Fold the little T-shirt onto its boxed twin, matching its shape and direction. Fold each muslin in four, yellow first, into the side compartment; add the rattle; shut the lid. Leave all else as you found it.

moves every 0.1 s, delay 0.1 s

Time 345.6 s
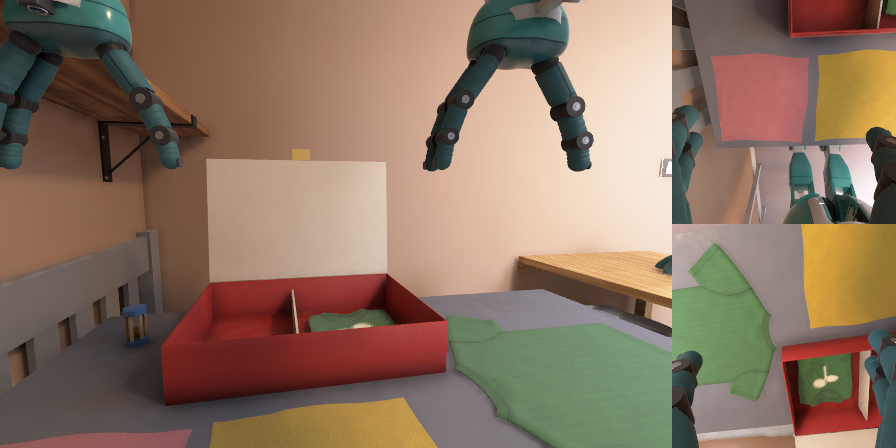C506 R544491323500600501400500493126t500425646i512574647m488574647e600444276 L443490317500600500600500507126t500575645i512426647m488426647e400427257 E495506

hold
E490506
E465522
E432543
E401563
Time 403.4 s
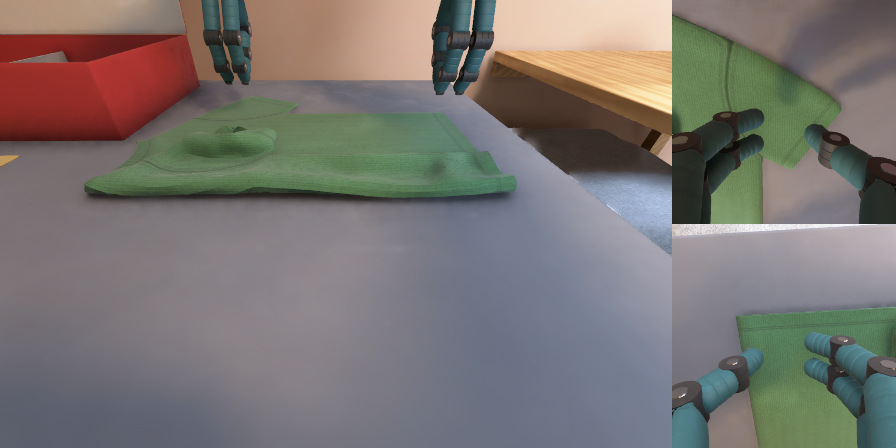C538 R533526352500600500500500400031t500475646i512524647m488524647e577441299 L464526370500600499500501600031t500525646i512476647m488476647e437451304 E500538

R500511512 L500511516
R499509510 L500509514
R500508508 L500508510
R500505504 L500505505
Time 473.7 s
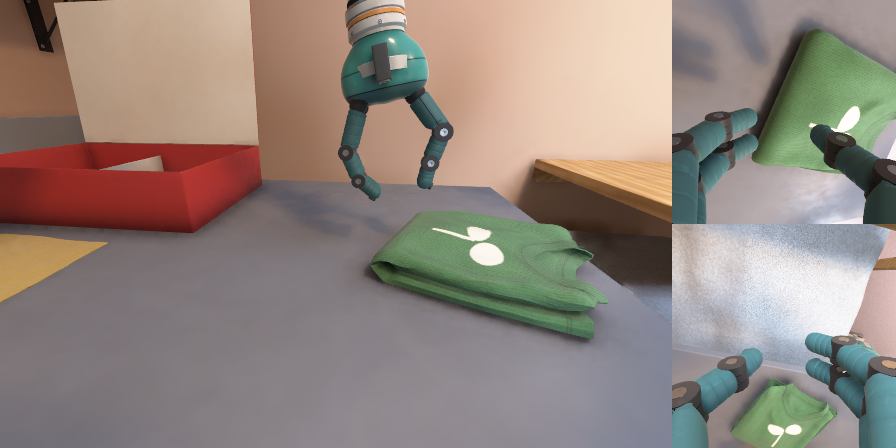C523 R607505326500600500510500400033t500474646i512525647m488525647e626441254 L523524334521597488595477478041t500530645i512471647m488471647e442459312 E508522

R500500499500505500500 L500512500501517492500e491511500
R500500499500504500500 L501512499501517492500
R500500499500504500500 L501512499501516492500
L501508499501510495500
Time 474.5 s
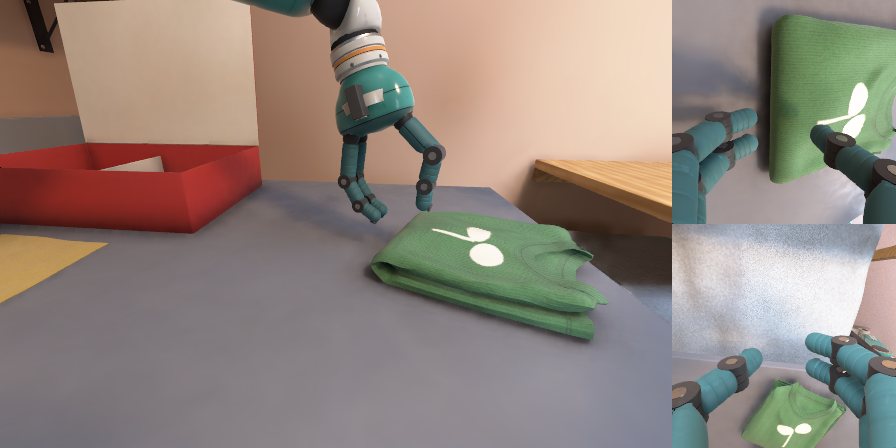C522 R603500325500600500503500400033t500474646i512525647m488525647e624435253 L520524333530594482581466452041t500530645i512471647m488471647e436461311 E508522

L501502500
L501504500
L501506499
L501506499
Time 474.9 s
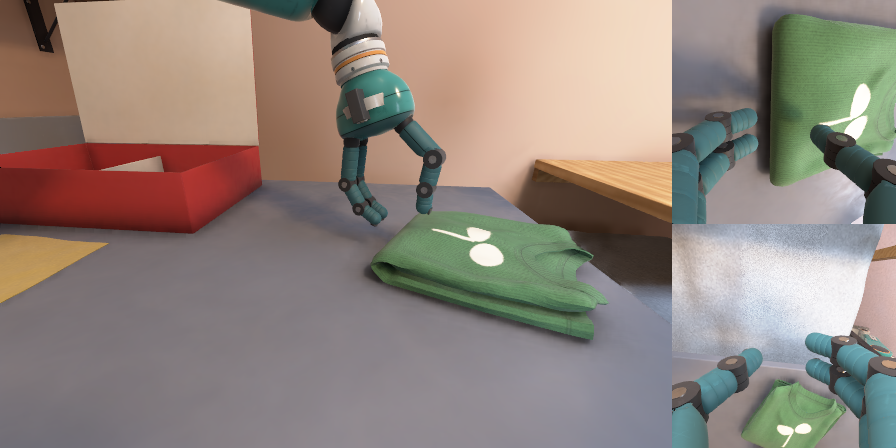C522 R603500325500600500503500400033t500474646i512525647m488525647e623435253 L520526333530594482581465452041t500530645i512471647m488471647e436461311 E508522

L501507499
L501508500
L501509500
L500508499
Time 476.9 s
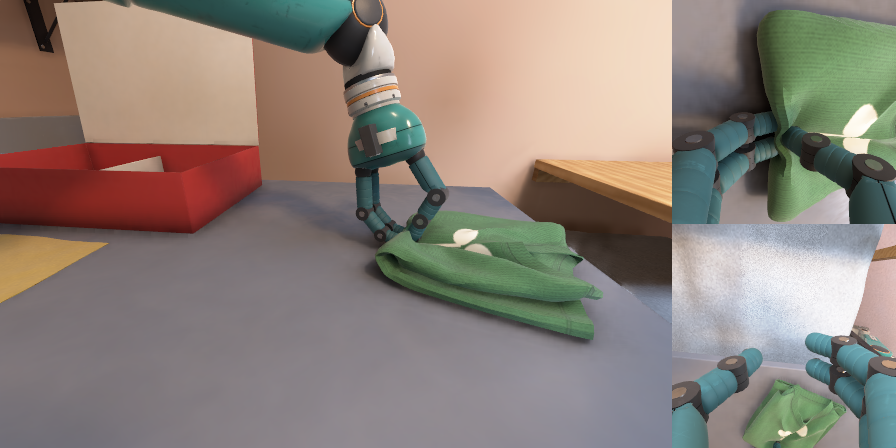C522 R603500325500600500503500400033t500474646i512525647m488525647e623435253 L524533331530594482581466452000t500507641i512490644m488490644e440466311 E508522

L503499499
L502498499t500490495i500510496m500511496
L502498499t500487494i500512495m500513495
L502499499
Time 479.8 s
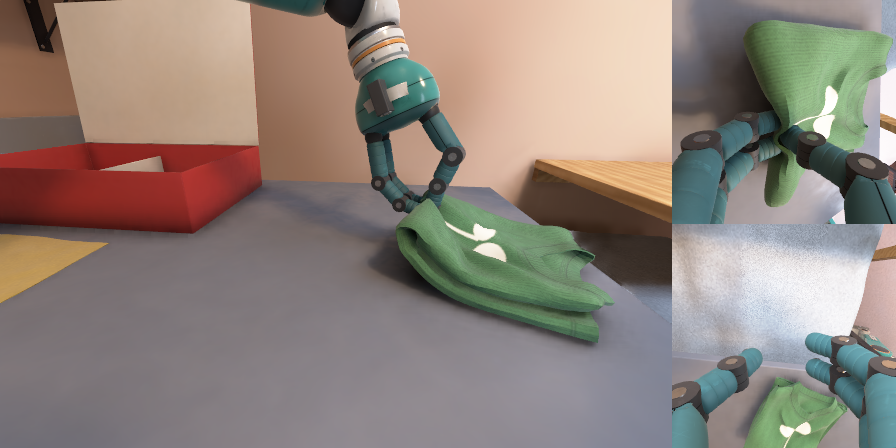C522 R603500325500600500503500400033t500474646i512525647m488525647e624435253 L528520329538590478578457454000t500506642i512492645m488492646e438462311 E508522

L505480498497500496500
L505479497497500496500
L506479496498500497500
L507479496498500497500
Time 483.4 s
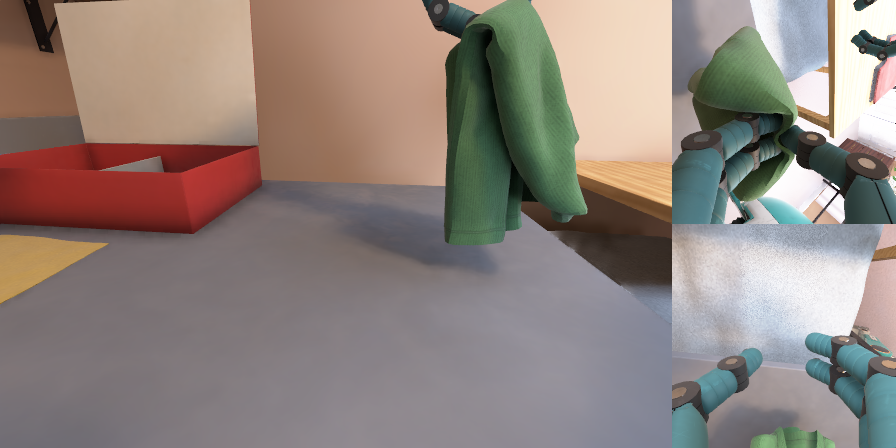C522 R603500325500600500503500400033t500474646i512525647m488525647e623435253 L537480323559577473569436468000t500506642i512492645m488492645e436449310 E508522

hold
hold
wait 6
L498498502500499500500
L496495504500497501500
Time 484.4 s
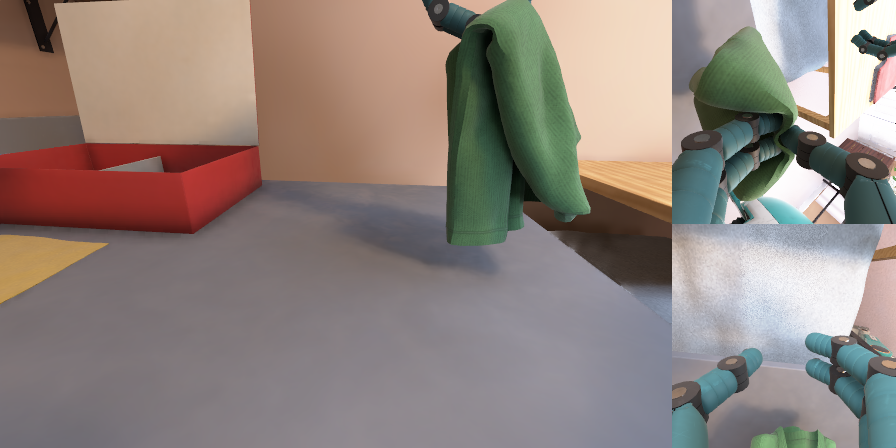C522 R603500325500600500503500400033t500474646i512525647m488525647e623435253 L537480323559577473569436468000t500506642i512492645m488492645e435449310 E508522

L494493505500495501500
L493492506500494501500
L492491507500494501500
L491490508500494501500
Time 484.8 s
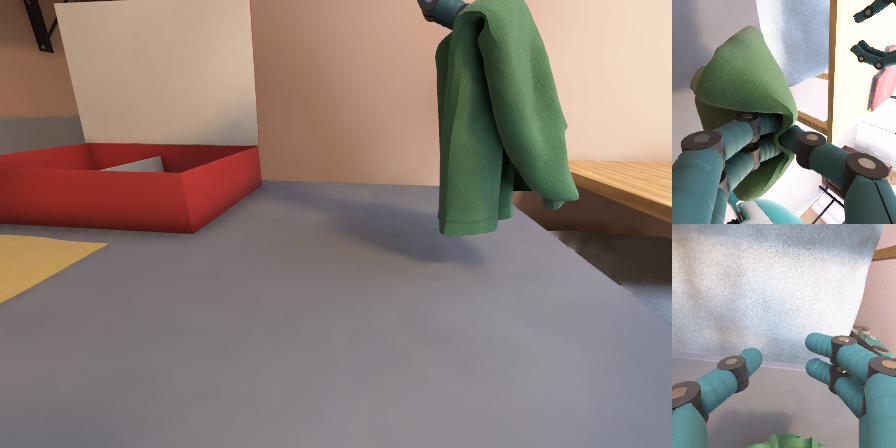C522 R603500325500600500503500400033t500474646i512525647m488525647e623435253 L535477325559577478573437473000t500506642i512492645m488492645e433446309 E508522

L490490508500493502500
L489489509500492502500e490487495
L488489510500491502500
L487489510501490502500
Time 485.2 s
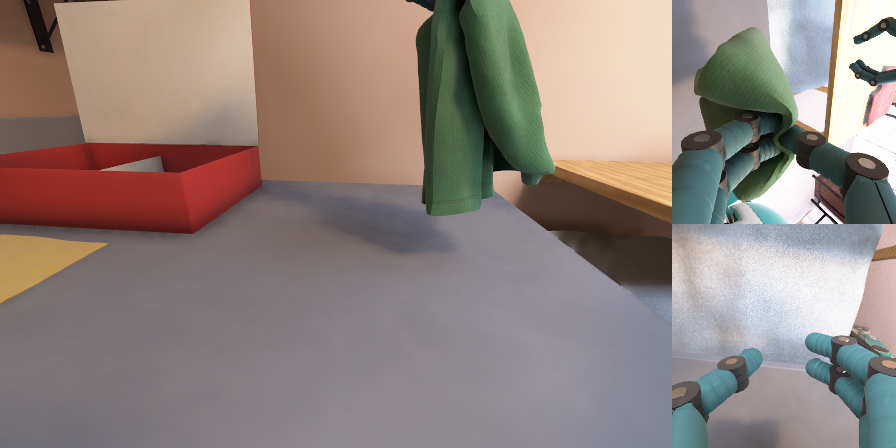C522 R603500325500600500503500400033t500474646i512525647m488525647e624436253 L530472329560579484577438481000t500506642i512492645m488492645e429442307 E508522

L486490511501490502500
L485491512500490502500
L484494512500489502500
L483496512500488502500
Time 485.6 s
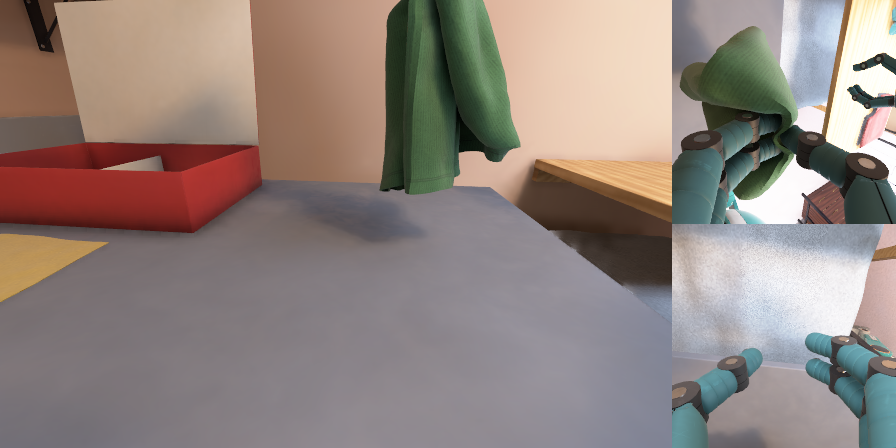C523 R607505325500600500502500400033t500474646i512525647m488525647e626441254 L528473335559581494580441492000t500506642i512492645m488492645e427443307 E508522

L482497512500488502500
L481497513500487502500
L480497513500487501500
L479497513500487501500
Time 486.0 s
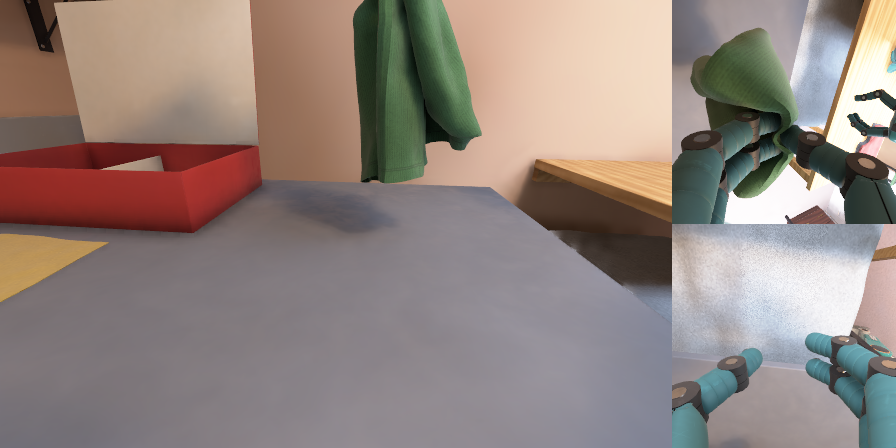C523 R607505325500600500502500400033t500474646i512525647m488525647e626441254 L520472341557582505582443508000t500506642i512492645m488492645e421441304 E508522

L478497514499486502500
L478497514499486502500
L477498514500485502500
L476499514500485502500e489492492
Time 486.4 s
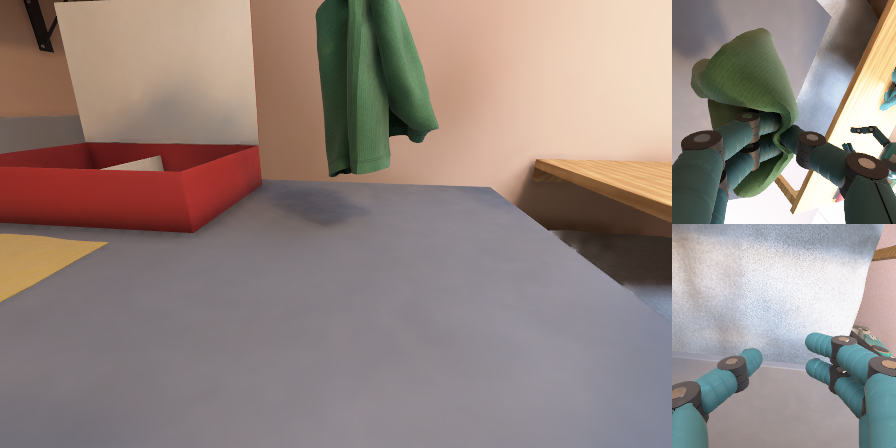C523 R607505325500600500502500400033t500474646i512525647m488525647e626441254 L510471347553583515579445525000t500506642i512492645m488492645e416439301 E508522

L476498515499485502500e489492491
L475498515499485502500
L473500516500485502500
L473499516500485502500
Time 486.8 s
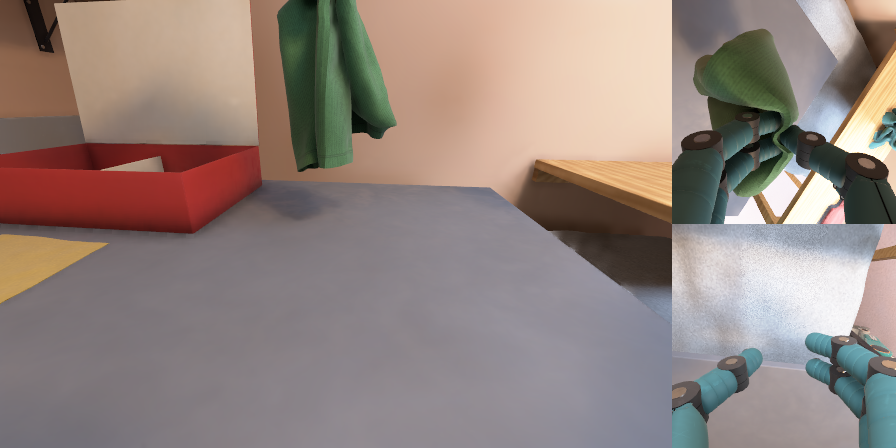C522 R603500325500600500503500400033t500474646i512525647m488525647e624435253 L494465354545585528572447546000t500506642i512492645m488492645e408431296 E508522

L472499516499485502500
L471499516499485502500
L469500517499486502500
L468500517499487501500
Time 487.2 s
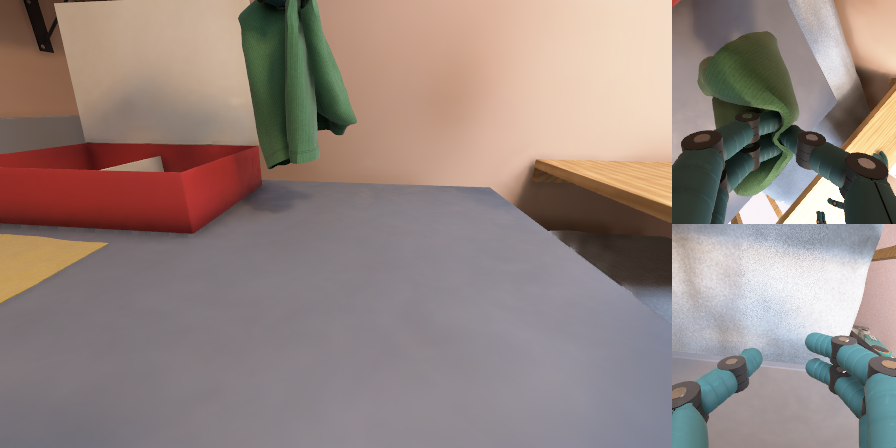C522 R603500325500600500503500400033t500474646i512525647m488525647e623435253 L483465360537586534563449559000t500505642i512492645m488492645e405430294 E508522

L466501517499487501500
L464500517499487502500
L465500516498487502500e495497495
L465500517498487501500
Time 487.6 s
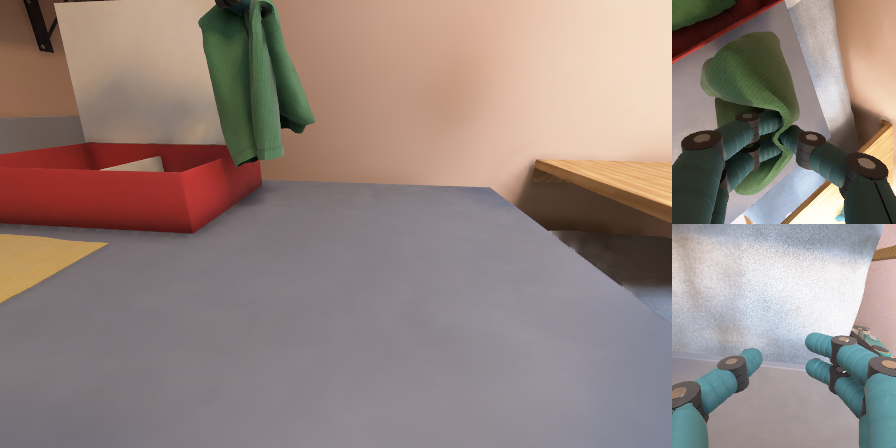C522 R603499325500600500503500400033t500474646i512525647m488525647e624435253 L468465368528588539551452571000t500505642i512492645m488492645e402430292 E508522

L466500516499488501500
L467501516499488502500
L469501516499489501500
L471501516499490501500
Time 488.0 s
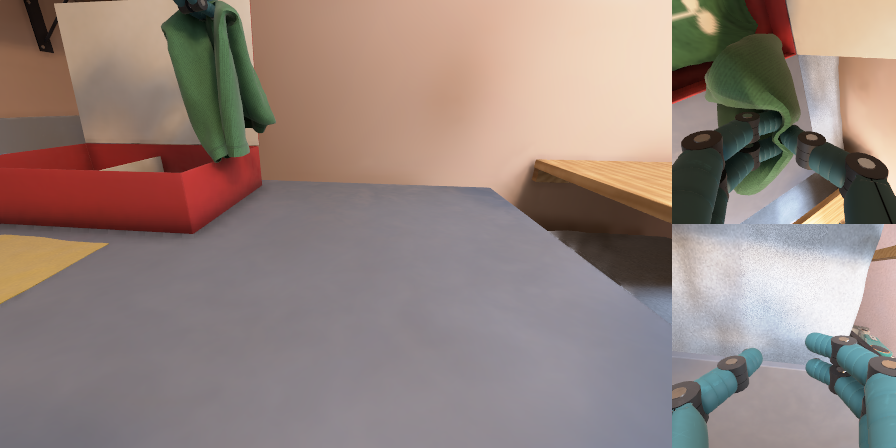C522 R603500325500600500503500400033t500474646i512525647m488525647e623435253 L452466376519589541536454581000t500505642i512492645m488492645e401431292 E508522

L473501516499490501500
L476501515499490501500
L479501514499491501500
L481501513499492501500
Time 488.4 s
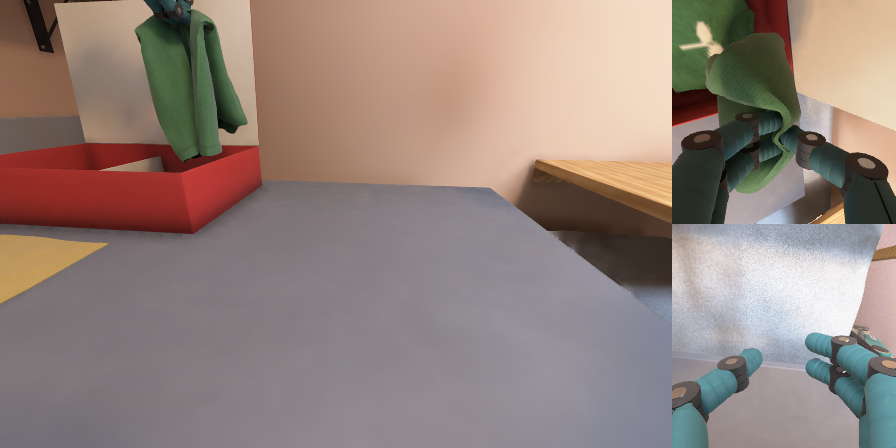C522 R603500325500600500503500400033t500474646i512525647m488525647e624435253 L442466382513590542526456586000t500505642i512492645m488492645e402432293 E508522

L482501513499493501500
L485502513499493501500
L487502513499494501500
L489502512499495501500
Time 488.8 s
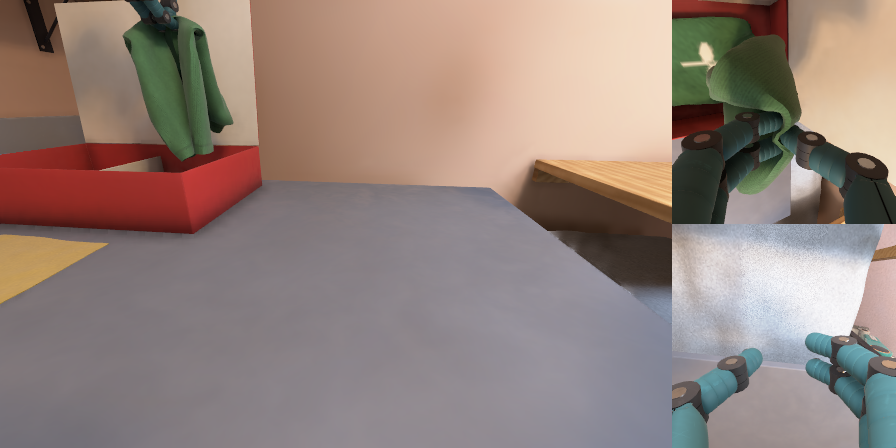C522 R603500325500600500503500400033t500474646i512525647m488525647e623435253 L434467388507591541516458589000t500505642i512492645m488492645e406433296 E508522

L490502511499495500500
L493502509499496500500
L496501505
hold
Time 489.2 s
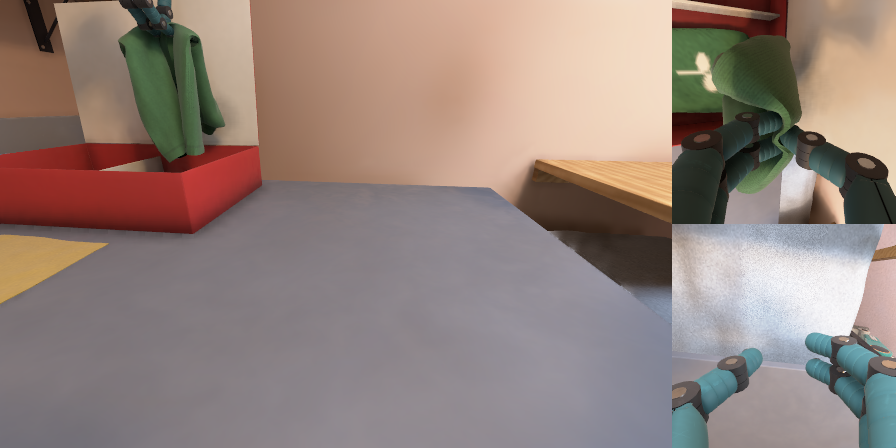C522 R603500325500600500503500400033t500474646i512525647m488525647e623435253 L431468392505592540512460591000t500505642i512492645m488492645e411434299 E508522

hold
hold
hold
hold
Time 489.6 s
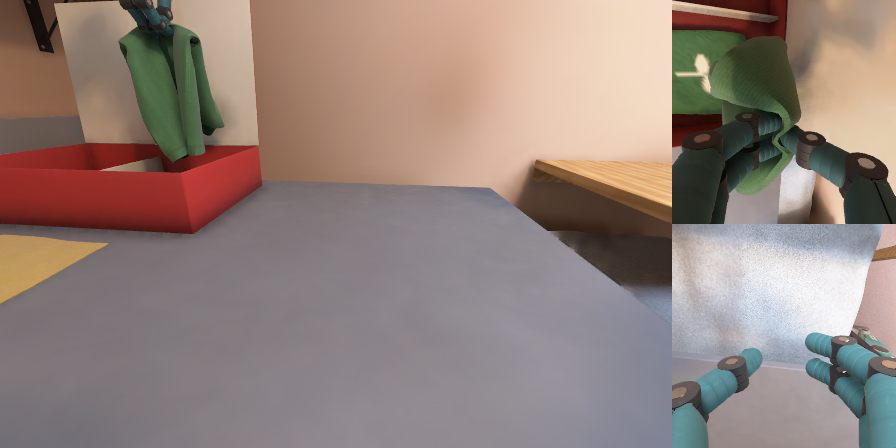C522 R603500325500600500503500400033t500474646i512525647m488525647e623435253 L431468392505591540512460591000t500505642i512492645m488492645e411434299 E508522

hold
hold
hold
hold
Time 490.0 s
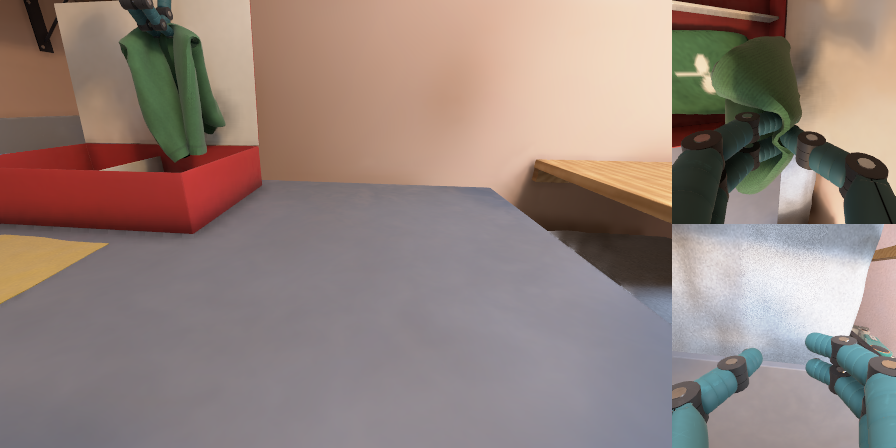C522 R603500325500600500503500400033t500474646i512525647m488525647e623435253 L431468392505591540512460591000t500505642i512492645m488492645e411434299 E508522

hold
hold
hold
hold
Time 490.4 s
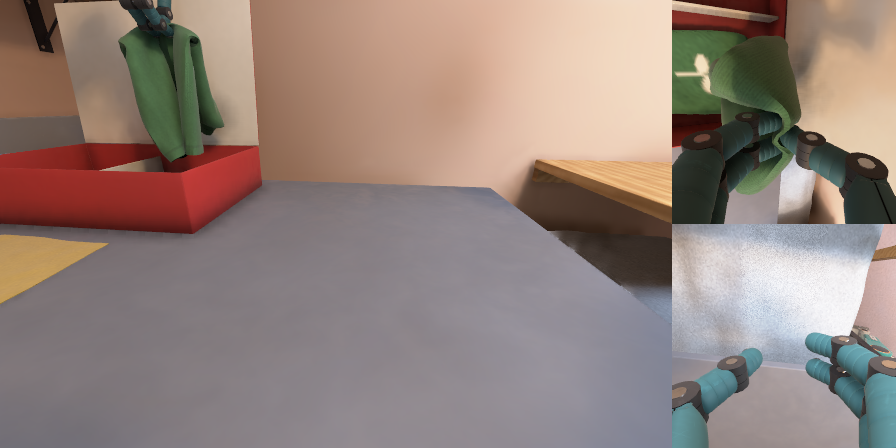C522 R603500325500600500503500400033t500474646i512525647m488525647e623435253 L431468392505591540512460591000t500505642i512492645m488492645e411434299 E508522

hold
hold
hold
hold
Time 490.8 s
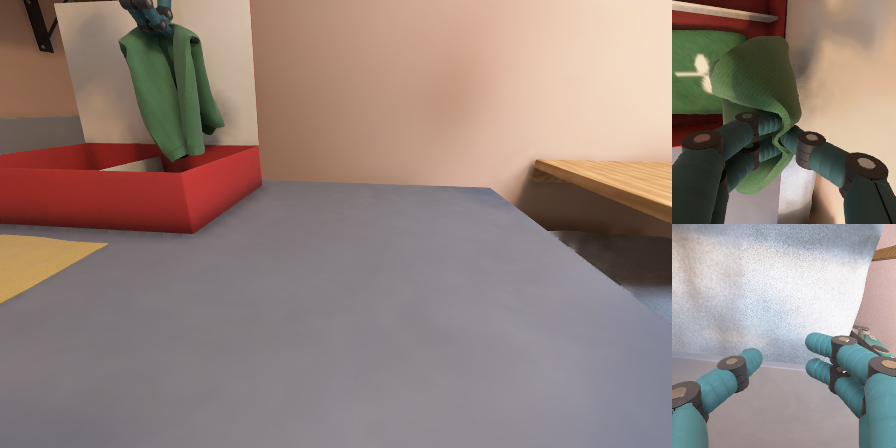C522 R603500325500600500503500400033t500474646i512525647m488525647e623435253 L431468392505591540512460591000t500505642i512492645m488492645e411434299 E508522

hold
hold
hold
hold
hold
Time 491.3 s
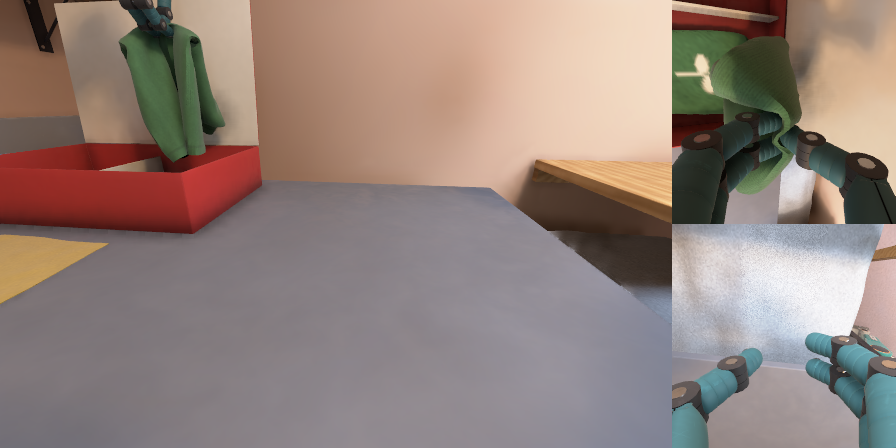C522 R603500325500600500503500400033t500474646i512525647m488525647e623435253 L431468392505591540512460591000t500505642i512492645m488492645e411434299 E508522

hold
hold
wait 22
R496500499t500496500i500504500m500504500 L505499499
R492501499500501500500 L511499498
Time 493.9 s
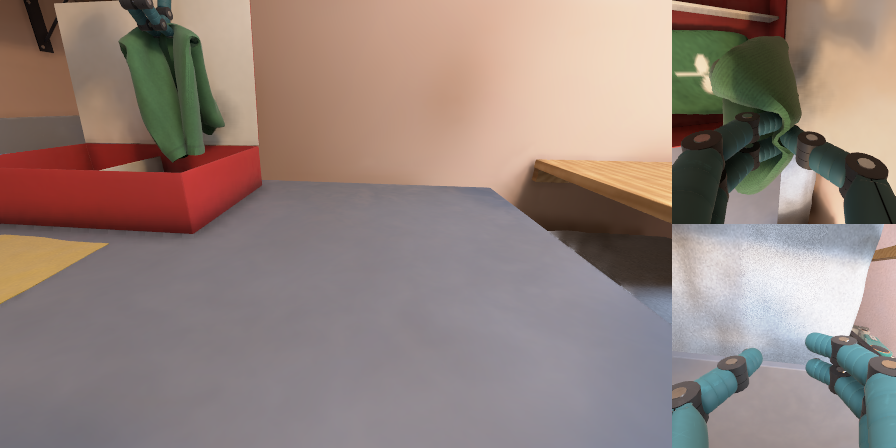C522 R603500325500600500503500400034t500474646i512525647m488525647e623435253 L431468392505591540512460591000t500505642i512492645m488492645e411434299 E508522

R489501499 L517499497
R489501499500501500500 L520499497501500500500
R487500499500502500500 L524498497501501500500
R486500499500502500500 L527498496e508494500
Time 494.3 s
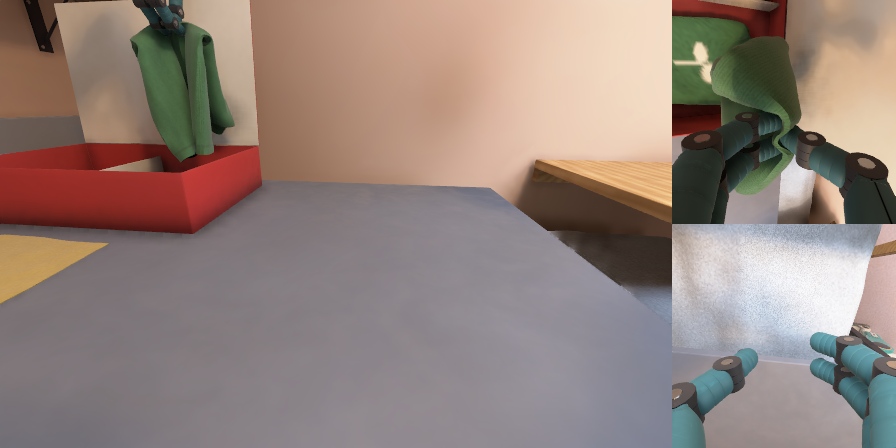C522 R599500324500600500501500400041t500470646i512528647m488529647e623435254 L439467390505591541512459590000t500505642i512492645m488492645e412433299 E508522

R484501499500502500500e496495503 L531499495501501499500e509492501
R484501498500502500500 L533499495e509496502
R482500498500502500500 L536499495e513498504
R482502498500502500500 L538501495e517496504
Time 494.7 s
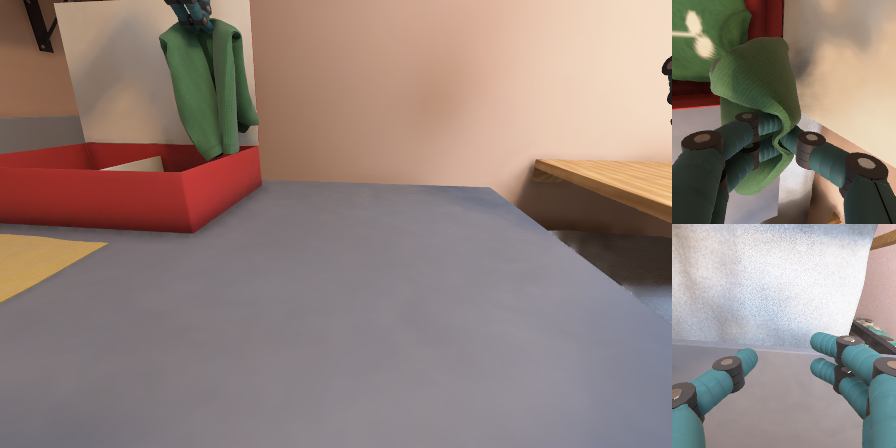C522 R591500324500600500498500400041t500470646i512529647m488529647e621433256 L454467388506591542513458590000t500505642i512492645m488492645e417431300 E508522

R481502498500502500500 L541500495
R481501498500502500500 L542500494
R481501498500502500500 L543501494
R480501498500502501500 L544501495
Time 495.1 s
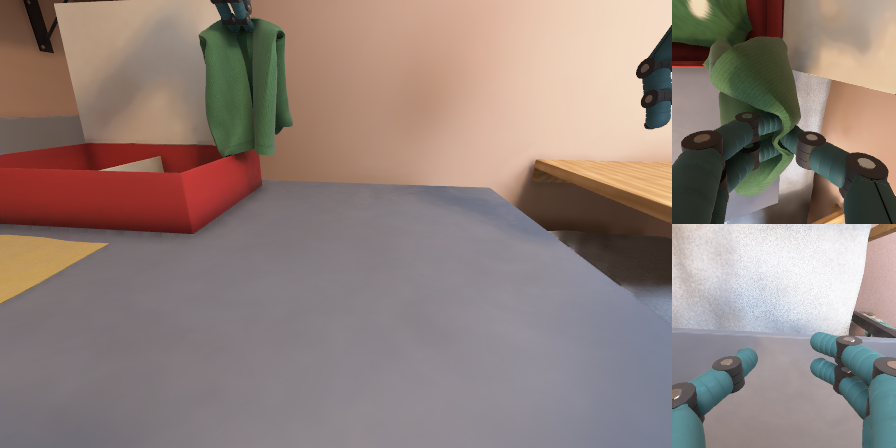C522 R583501323501600500495500400041t500470646i512529647m488529647e619432259 L470467386506591542513458590000t500505642i512492645m488492645e426429302 E508522

R481501498500502501500 L543502496
R481501498500502500500 L542502496
R481501498500502500500 L539502496
R481501498500502500500 L536502497
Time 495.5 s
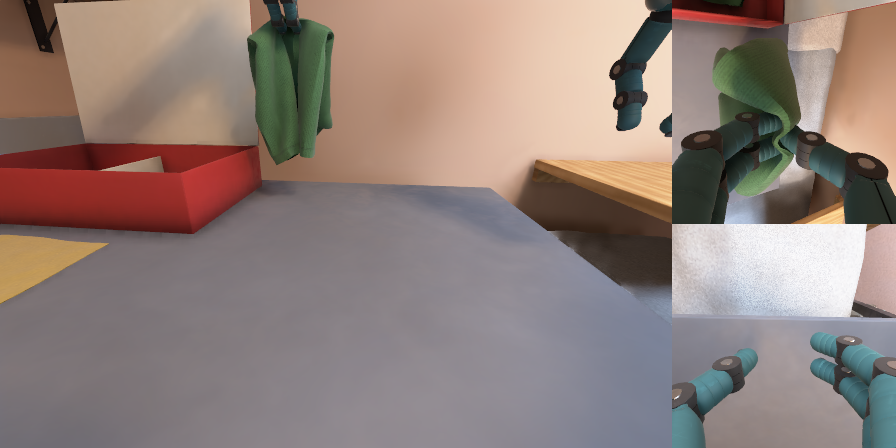C522 R575501322500600500492500400041t500470646i512529647m488529647e616432262 L488468384506591541513458590000t500505642i512492645m488492645e439429304 E508522

R482501499500502500500 L533504498
R483501499500502500500 L530507498
R484501498500502500500 L527512498501500500500
R485501498500502500500 L523516499
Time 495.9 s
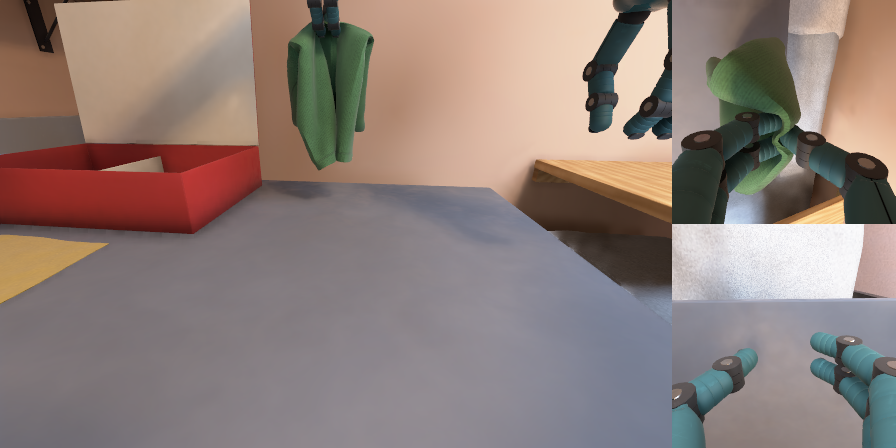C522 R567502321500600500489500401041t500470646i512529647m488529647e613431265 L503471383506591542513458590000t500505642i512492645m488492645e450431305 E508522

R487501499500502500500 L519518499
R488501499 L516517500
R490501499500501501500e494497504 L513514500
R491500499500501501500e495497503 L510511500
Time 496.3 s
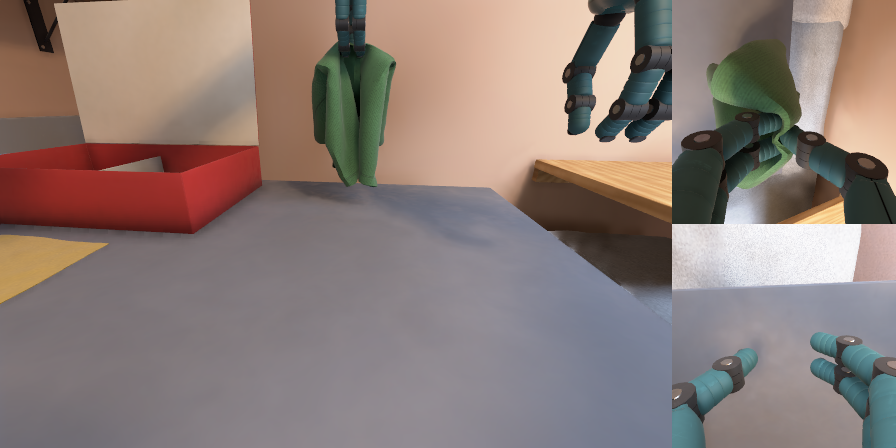C522 R562502321500600500487500401041t500470646i512529647m488529647e610430267 L510477383506590542513457590000t500505642i512492645m488492645e456435305 E508522

R494500499500501500500e496497502 L505506500
L502502500
hold
hold
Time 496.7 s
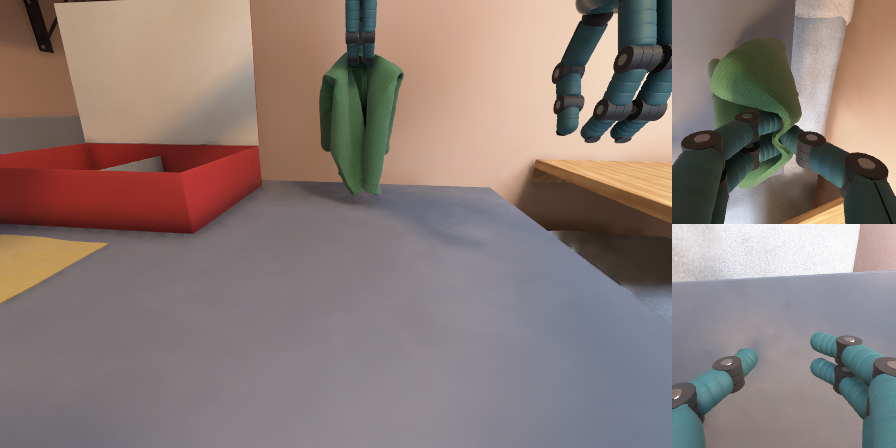C522 R560502321500600500486500401041t500470646i512529647m488529647e609429267 L512480383506590542513457590000t500505642i512492645m488492645e457436305 E508522

hold
hold
hold
R499501500 L500506498
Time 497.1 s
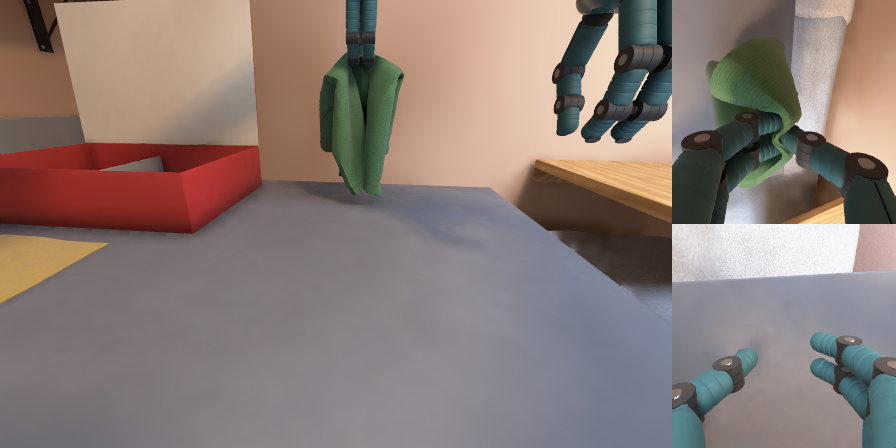C522 R560502321500600500486500401041t500470646i512529647m488529647e609429267 L512480383506590542513457590000t500505642i512492645m488492645e457436305 E508522

R498501500 L501512496
R497502499501500500500 L502515495499501500500
R497502499 L502514494
R497502499501500500500 L501512493
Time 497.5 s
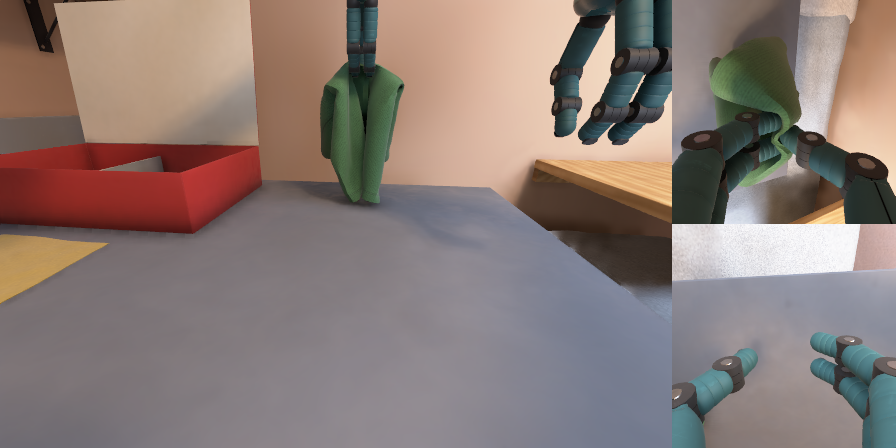C522 R559503321500600501486501401041t500470646i512529647m488529647e609429267 L513485381506591542513458590000t500505642i512492645m488492645e455437306 E508522

R496502499 L500510491
R496502499501500500500 L499508488
R496503499 L498507485
R496503499501500500500 L497506483
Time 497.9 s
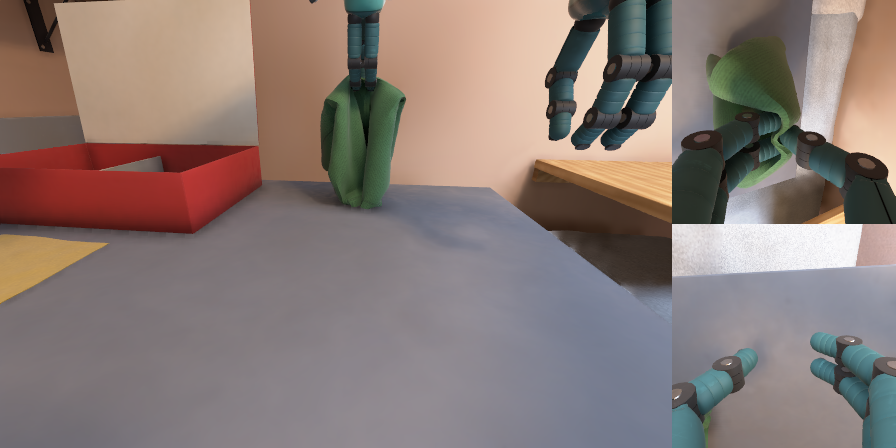C522 R557504320500600502486502401041t500470646i512529647m488529647e609430268 L513489377506591542513458590000t500505642i512492645m488492645e450437307 E508522

R495503499 L497507481e486492498
R495503499501500499500 L497507481
R495503498502500499500 L497508480
R495502498502500500500 L497508481
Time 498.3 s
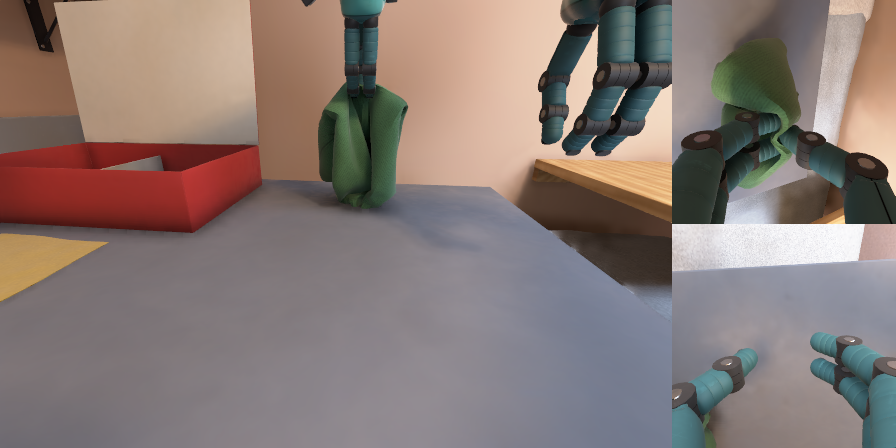C523 R559510321501600504485504401041t500470646i512529647m488529647e611435269 L515497370506591542514458590000t500505642i512492645m488492645e447439307 E508522

R495503498 L498510482499500500500
R495504499501500500500 L498511483
R495504499502500500500 L498512483498500500500
R495504499 L497512482
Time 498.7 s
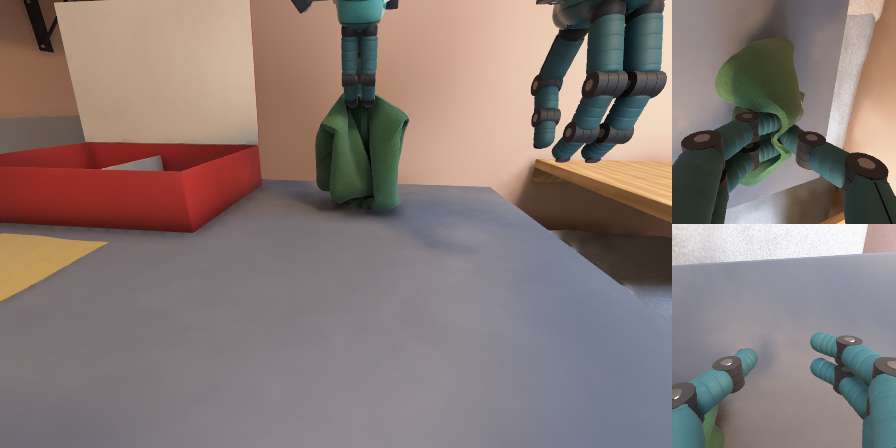C523 R557512320501600506485506401041t500470646i512529647m488529647e611435270 L514502362506591541514458590000t500505642i512492645m488492645e443438307 E508522

R494504498501500500500 L497512482
R494504498501500500500 L497513483
R494503498502500500500 L498514483499500500500
R494503499 L498514483
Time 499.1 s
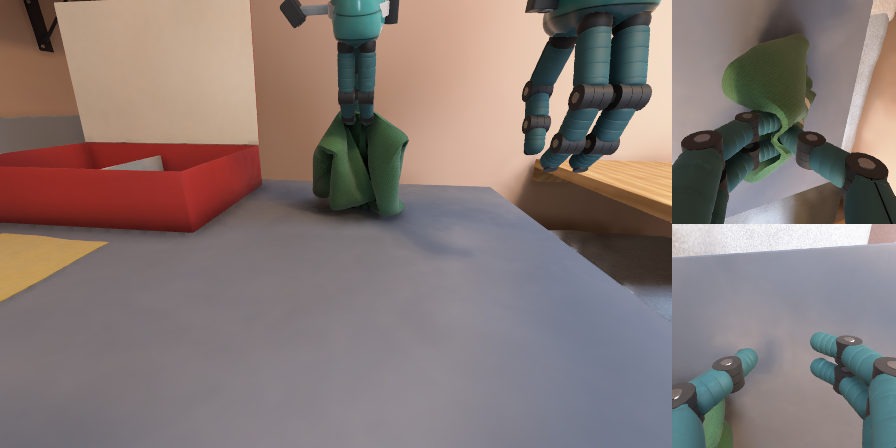C523 R554513319501600508485508401041t500470646i512529647m488529647e610435270 L512507355506591540514459590000t500505642i512492645m488492645e440439307 E508522

R494504499501500499500 L498514483499500500500
R495504498501500499500 L497514484
R495504498502500500500 L497515484499500500500e499500500
R495503499502500500500 L498515484
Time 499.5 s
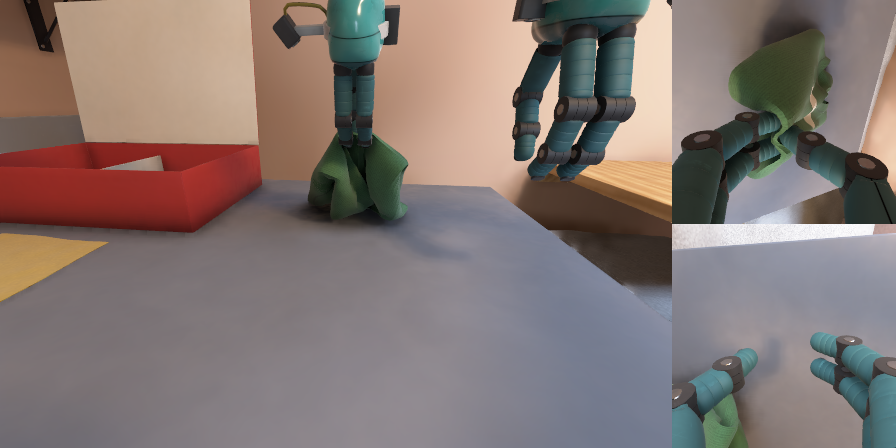C523 R552515319502599510485510402041t500470646i512529647m488529647e608435271 L511513348506592539514460591000t500505642i512492645m488492645e438439307 E508522

R494504498 L499514484499500500500
R494504498501500500500 L498515484
R495503499502500500500 L497514486499500500500
R495503499 L497514486498500500500
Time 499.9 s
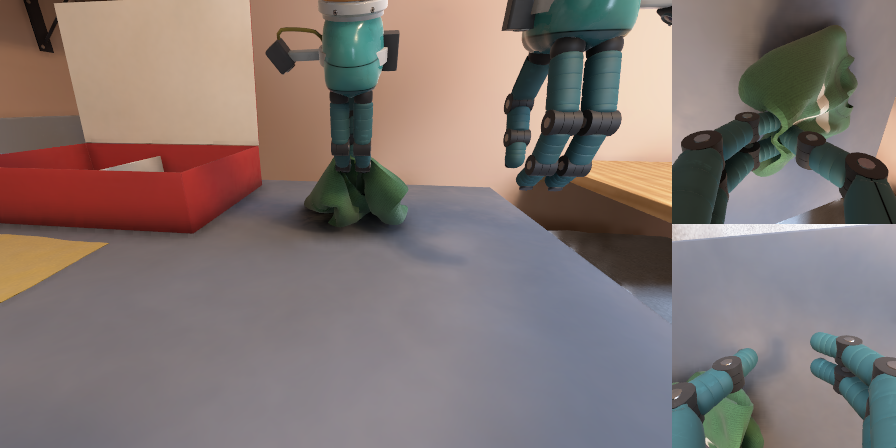C522 R546511317502599512486512402041t500470646i512529647m488529647e604430272 L507515340506592539513461591000t500505642i512492645m488492645e435436306 E508522

R495503499501500500500 L498513486
R495503499501500500500 L498513486498500500500
R496503498501500500500 L498514486
R496503498501500500500 L498514487499500501500
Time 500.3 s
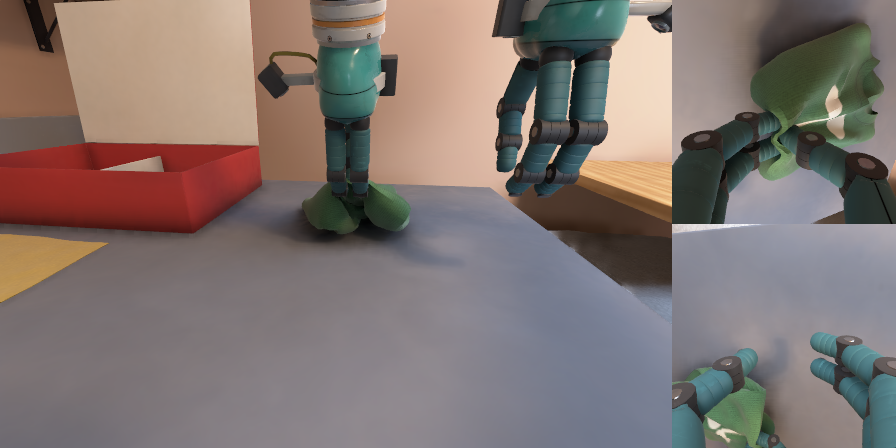C522 R544512317502599514486514402041t500470646i512529647m488529647e603430273 L506520334506593536513463592000t500505642i512492645m488492645e434438307 E508522

R496503499501500500500 L499513488499500501500
R496502499501500500500 L499512488
R496502499501500500500 L499512488499500500500e503502501
R496502499 L498512489498500500500
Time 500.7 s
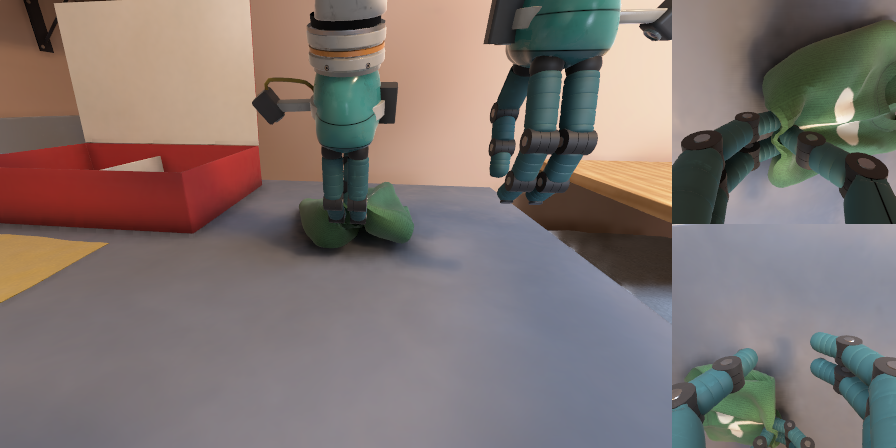C522 R542514317502599515486515402041t500470646i512529647m488529647e602430274 L505526329505593535514464592000t500505642i512492645m488492645e436440308 E508522

R497502499501500499500 L499511490
R498502500 L498512491
R498501500501500500500 L499510492
R498501499 L499506495
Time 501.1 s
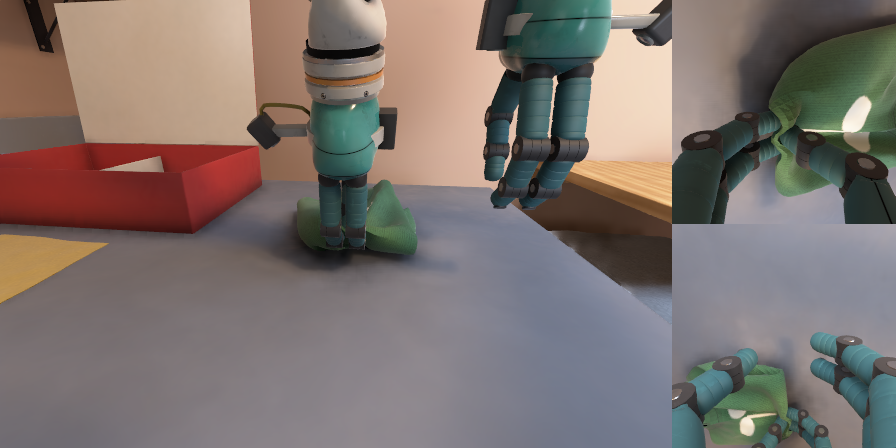C522 R541515316503599517486517402041t500470646i512529647m488529647e601430275 L505531324505594534514466593000t500505642i512492645m488492645e436442308 E508522

hold
hold
hold
hold
R499500500 L501501499499500500500t500485492
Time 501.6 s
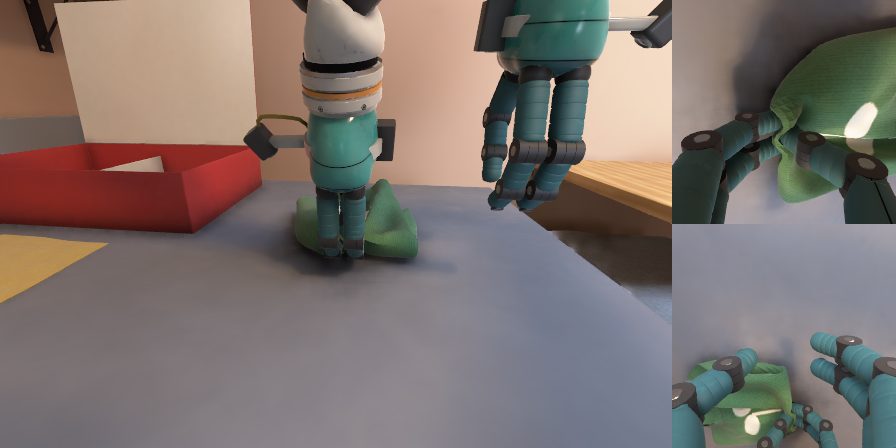C522 R541515316502599517486517403041t500470646i512529647m488529647e601430275 L504532324505594534514466593000t500505642i512492645m488492645e436442308 E508522

R498500500501500500500 L501501498t500491496i500509496m500509496
R497501500 L501501498t500502500i500500499m500500499
R497501500501500500500 L500500497t500510503i500494501m500493501
R497501500501500500500 L500500497t500513503i500490501m500490501
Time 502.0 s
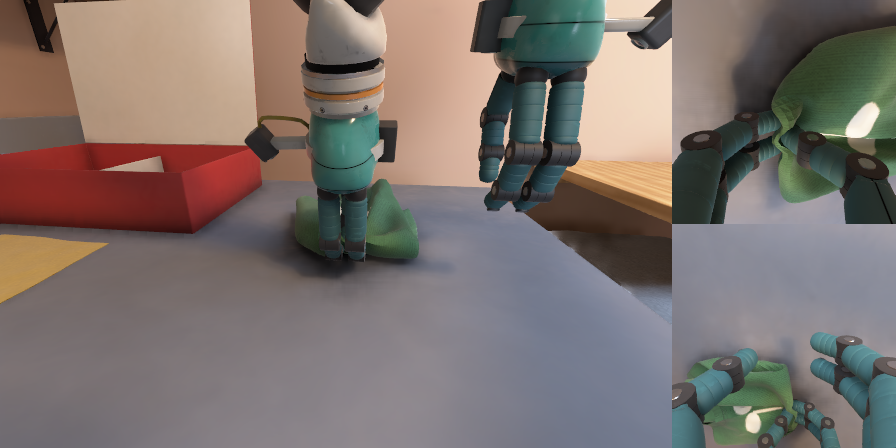C522 R539515316502598518486518403041t500470646i512529647m488529647e600430275 L505532322505594533514466593004t500511644i512489646m488489646e436443308 E508522

R496500499502500500500 L500500497t500512503
R495500499 L500500498t500510501i500492500m500492500
R495501499502500499500 L500499498t500504500i500496500m500496500
R496501500 L500499498t500505500i500495500m500494500
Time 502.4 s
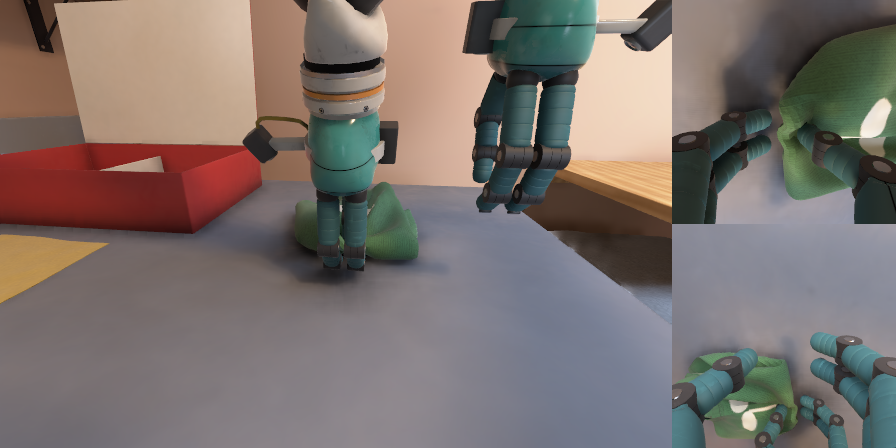C522 R537515316503598521486521403041t500470646i512529647m488529647e599430276 L505532322505594533514466593023t500521646i512481646m488481646e437443308 E508522

R496501499502500500500 L499500497i500496500
R495501499502500500500 L499500497t500506500i500494500m500494500
R494501499502500500500e494497502 L500500497t500504500
R494501500502500500500e493496502 L500500498t500506500i500494500m500494500
